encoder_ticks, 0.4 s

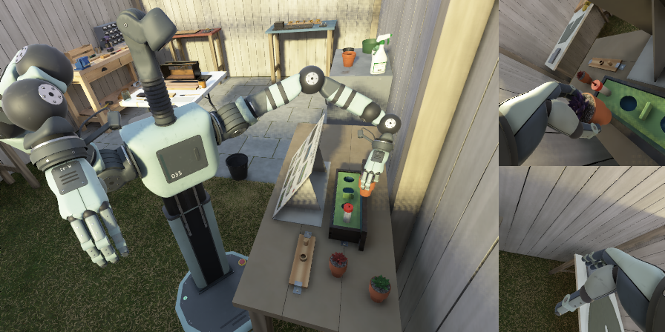R joints 162 26 53 79 76 -34 -43, 498 -210 1396, 0 0 -100, 100 0 0, 81, tips 13 -10 103, 18 89 104, 3 90 105, -11 90 102. L joints 140 57 -16 68 -17 -68 -102, 433 516 1040, -1 -1 -100, -40 92 -1, 47, tips 13 -9 104, 20 -70 106, 5 -68 105, -8 -36 47. Torso joints 825. Base. Camera 857 -151 1693, -71 37 -60, 53 84 -12
3887,2341,2654,2949,2918,1663,1564,81,13,-10,103,18,89,104,3,90,105,-11,90,102,3644,2702,1864,2818,1858,1278,887,47,13,-9,104,20,-70,106,5,-68,105,-8,-36,47,825,0,0,2048

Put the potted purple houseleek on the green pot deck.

3886,2341,2654,2948,2918,1663,1564,81,13,-10,103,18,89,104,3,90,105,-11,90,102,3740,2749,1679,2773,1779,1151,775,33,14,-21,103,20,-64,105,5,-62,104,-8,-36,47,825,0,0,2048
